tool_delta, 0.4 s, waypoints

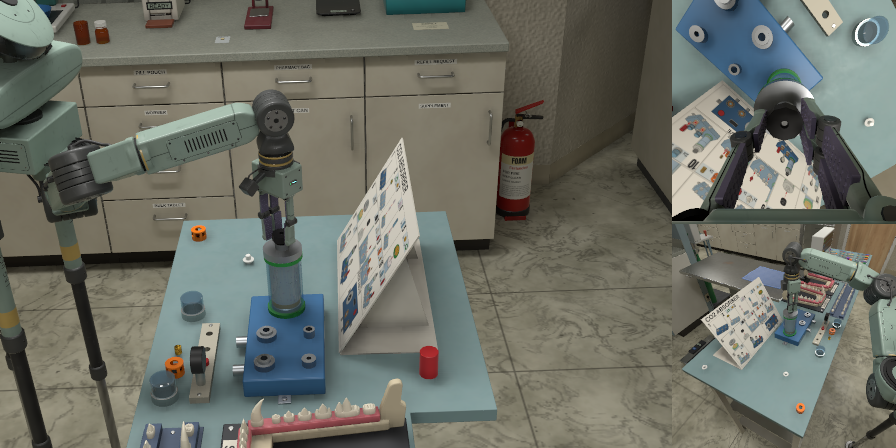R -132 870 1471, 0 100 0, -73 0 68, 35. Base. Camera 1090, -2 50 86, 100 3 0

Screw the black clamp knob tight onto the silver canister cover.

R500501500500501521495 B500500500
